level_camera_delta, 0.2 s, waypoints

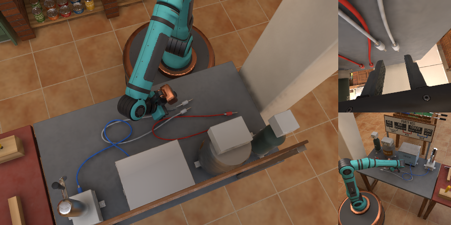R 83 1090 452, 69 64 33, -44 0 90, 34. Camera 1161, 6 93 35, 100 -7 0

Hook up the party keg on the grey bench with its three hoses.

R504500505500494500500
